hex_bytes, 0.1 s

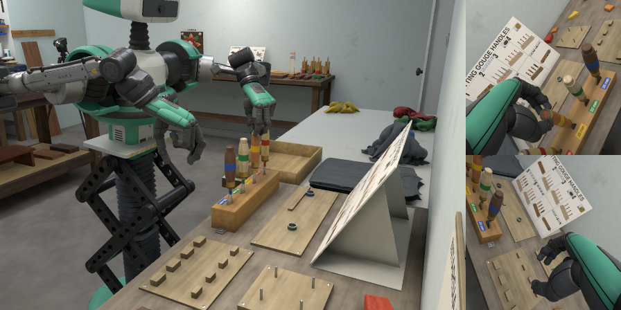R -115 270 794, 0 100 0, 99 0 14, 34, tips 15 22 125, 24 71 126, 6 71 126, -10 41 66, -21 39 59. L 64 300 1119, -3 100 0, -54 -1 84, 12, tips 16 -33 124, 24 -61 125, 5 -61 124, -10 -43 56, -22 -42 50. Base. Camera 524, 0 32 95, 100 0 0

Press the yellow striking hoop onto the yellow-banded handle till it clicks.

800800800800800800A588008008008008008008008008008008008008008008008038057EA800800800FF78008008008027F980D800800800800800800800800800800800800
